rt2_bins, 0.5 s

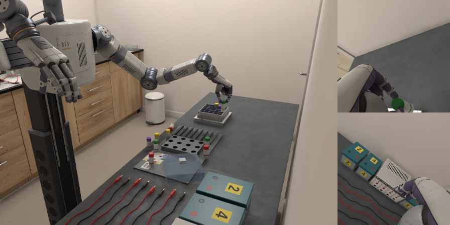R 444 -376 422, 0 0 -100, 100 0 0, 96, tips 15 -12 123, 21 106 124, 4 106 125, -13 107 122, -28 104 102. L 635 462 152, 1 1 -100, -87 -50 -1, 7, tips 15 -31 124, 16 -62 125, 7 -44 66, -10 -41 58, -22 -40 53. Base. Camera 985 -832 632, -42 82 -38, 89 45 -1

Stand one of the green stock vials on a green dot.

0 128 128 128 128 128 128 0 128 128 128 128 128 128 128 128 128 128 128 128 128 128 128 112 182 122 128 126 128 255 128 128 128 128 128 128 128 128 127 128 127 127 128 127 127 128 128 128
